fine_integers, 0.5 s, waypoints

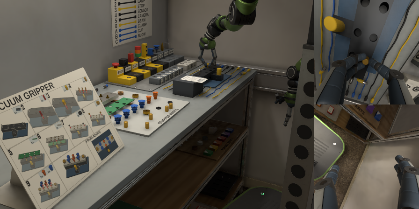R 147 -236 720, 44 -24 -87, 64 -60 49, 126, tips 0 -75 146, 12 74 147, -12 74 147. L 546 -98 933, -8 -3 -100, 89 45 -8, 5, tips 0 12 145, 12 -9 146, -12 -10 146. Base. Camera -642 1526 1440, 65 -67 -35, -71 -70 1
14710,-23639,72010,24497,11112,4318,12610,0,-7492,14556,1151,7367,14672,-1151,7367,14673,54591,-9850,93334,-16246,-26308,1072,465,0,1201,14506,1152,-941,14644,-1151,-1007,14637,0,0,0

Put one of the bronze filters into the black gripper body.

14698,-23637,72013,24486,11112,4302,12610,0,-7483,14560,1151,7360,14675,-1152,7360,14675,54580,-9855,93343,-16243,-26309,1070,1175,0,1645,14557,1152,-1348,14677,-1151,-1426,14675,10,6,-1
